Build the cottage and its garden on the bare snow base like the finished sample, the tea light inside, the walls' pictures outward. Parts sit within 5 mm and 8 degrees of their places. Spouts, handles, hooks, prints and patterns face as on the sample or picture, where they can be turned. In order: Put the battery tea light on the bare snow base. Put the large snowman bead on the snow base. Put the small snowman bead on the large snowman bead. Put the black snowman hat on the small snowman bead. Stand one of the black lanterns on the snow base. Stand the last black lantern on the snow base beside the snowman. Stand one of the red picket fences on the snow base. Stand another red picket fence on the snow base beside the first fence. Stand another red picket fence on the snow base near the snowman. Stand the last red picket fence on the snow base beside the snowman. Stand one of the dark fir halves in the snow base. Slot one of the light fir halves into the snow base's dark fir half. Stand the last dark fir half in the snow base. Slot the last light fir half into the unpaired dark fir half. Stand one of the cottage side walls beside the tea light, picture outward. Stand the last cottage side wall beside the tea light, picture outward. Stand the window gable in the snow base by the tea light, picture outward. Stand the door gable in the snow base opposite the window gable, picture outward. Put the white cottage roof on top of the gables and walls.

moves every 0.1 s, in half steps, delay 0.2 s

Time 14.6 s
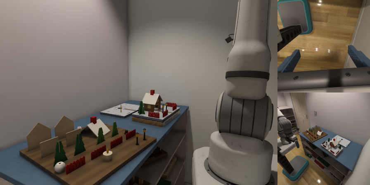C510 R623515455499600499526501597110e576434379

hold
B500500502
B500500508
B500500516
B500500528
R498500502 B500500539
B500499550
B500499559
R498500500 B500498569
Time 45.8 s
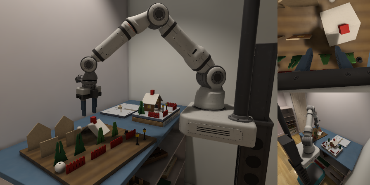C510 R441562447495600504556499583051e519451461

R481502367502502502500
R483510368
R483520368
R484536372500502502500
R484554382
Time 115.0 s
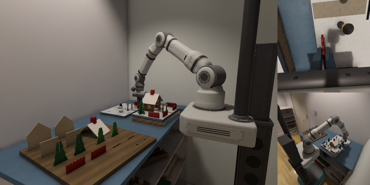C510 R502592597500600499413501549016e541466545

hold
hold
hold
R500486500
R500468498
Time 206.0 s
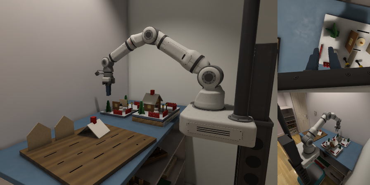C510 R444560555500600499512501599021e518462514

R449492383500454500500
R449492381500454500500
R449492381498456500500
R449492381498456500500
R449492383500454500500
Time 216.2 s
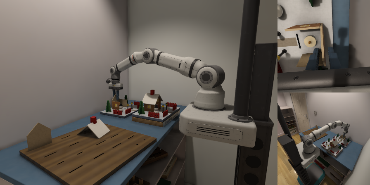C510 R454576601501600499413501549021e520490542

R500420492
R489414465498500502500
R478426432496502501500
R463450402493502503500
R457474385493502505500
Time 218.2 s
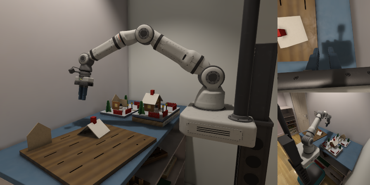C510 R415556496488597479416502554021e508466493

R455500374493502505500
R453502376493502505500
R453502374493504505500
R455500374491504506500
R457502376491502506500
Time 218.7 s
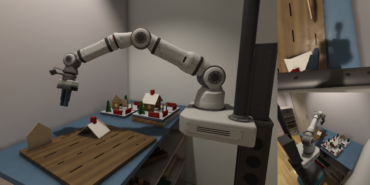C510 R402556463484595474417501556021e501474478

R460508389493502505500
R466514407495502503500
R478520440
R488522471497500504500
R496516491
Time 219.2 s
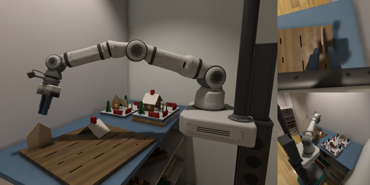C510 R393559437480593470418501558021e496490466

hold
hold
hold
R502508502
R502520500
R500536500
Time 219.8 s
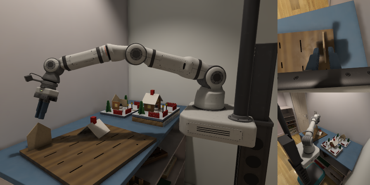C510 R392561436479593469418501558021e496491465

R500548500
R500550500
R500540500
R500524500
R500512500
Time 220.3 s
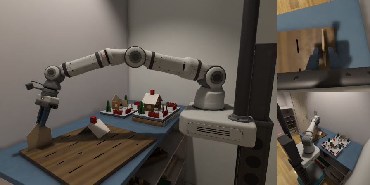C510 R392572436479593469418501558021e494496465

R500504500
hold
hold
R502498500500500500480
hold
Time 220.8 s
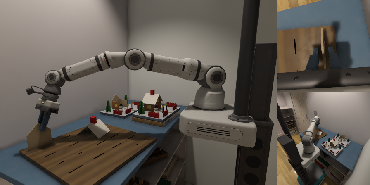C510 R392575436479593469418501558021e494497465

hold
hold
hold
hold
hold
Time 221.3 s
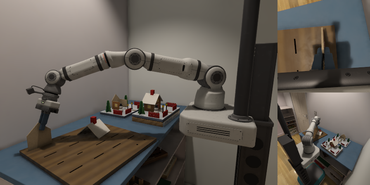C510 R392574436479593469418501558004e494497465

hold
R500482500
R502462500500502500500
R506442511500506500500
R513436527500514500500
R526440561500534500500
R542452593500552500500
R553466615500564500500
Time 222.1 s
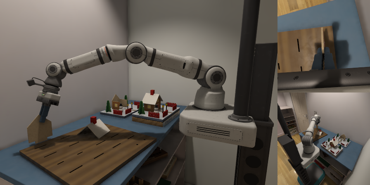C510 R394563440476593471423501564004e499481468

R556478622500568498500
R556488624500568498500
R558488625502568498500
R559488625502570498500
R560486623500570498500
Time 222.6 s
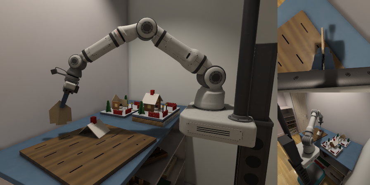C510 R408556470464593489472501596004e513456478

R559488625500570498500
R559488627500570498500
R561488625502570500500
R561488625502570500500
R564488624500570498500
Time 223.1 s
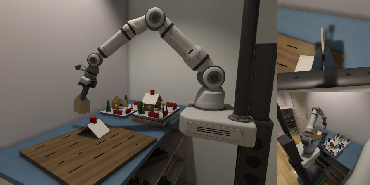C510 R424552503465593512534501594004e523446487

R563488626500570498500
R563488626502570498500
R564486624502570498500
R564486622500570498500
R564488622500570498500
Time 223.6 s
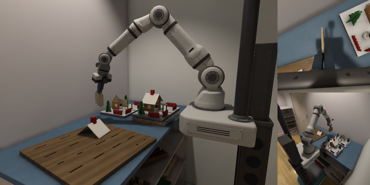C510 R441549535479593531583500556004e529443496

R566488622500570498500
R567486620502570500500
R567486618502570500500
R565490616500568498500
R558496604500562498500
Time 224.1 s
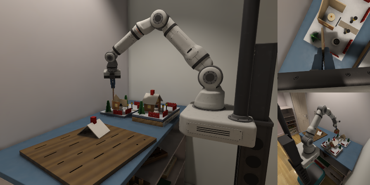C510 R459545566502593537600500495004e531446509

R549508588502552500500
R531540556502534500500
R515572526500516500500
R505592507
R500592502
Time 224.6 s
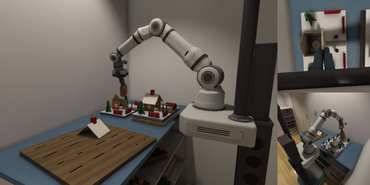C510 R471550588518593532588499452004e528455522

R500572500
R500544500
R500518498
hold
R500500500
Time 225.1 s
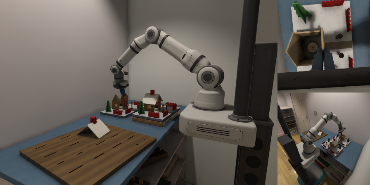C510 R471568588519593532587499451004e524462525

hold
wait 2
R498502502
R495508505
R495510503
R498508502
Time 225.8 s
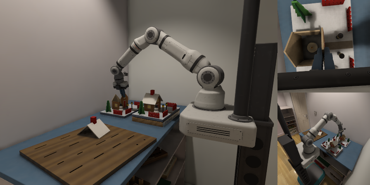C510 R471569589519593532587499452004e523463525

R500508500
R500510500
R500514500
R500516498
R500518498
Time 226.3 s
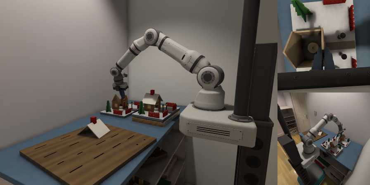C510 R471572589519593532587499452004e522465526

R502518500
hold
R502508500
hold
hold
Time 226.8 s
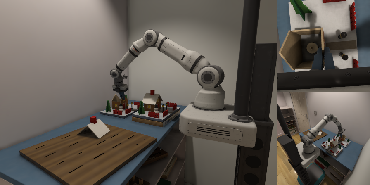C510 R471574589519593533587499452004e522466526

R500508500500502500517
hold
hold
hold
hold
hold
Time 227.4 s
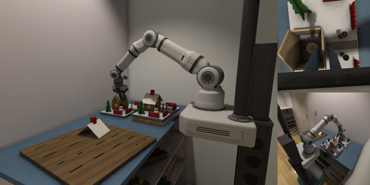C510 R471575589519593532587499451021e522466526

hold
hold
R502486500
R502470500500500500520
R500442498
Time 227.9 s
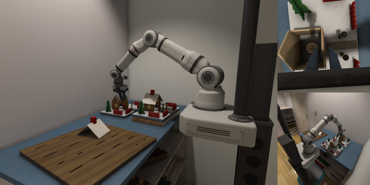C510 R471574589519593532587499451021e522466526

R498426489
R492434461496498501500
R484456429493496503500
R474480399491496504500
R470496379491496504500
